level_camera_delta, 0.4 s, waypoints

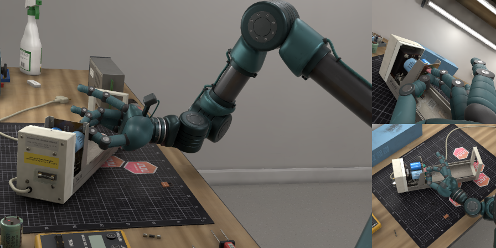R -169 403 1171, -92 -7 -39, -30 -51 81, 0, tips 0 -7 143, 35 81 144, 12 1 145, -12 -1 143, -35 81 144. Camera 521, 3 30 95, 99 -11 0

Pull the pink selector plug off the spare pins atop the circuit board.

R502498507499501499500t500526482i500496502m500482489r500485491l500496502
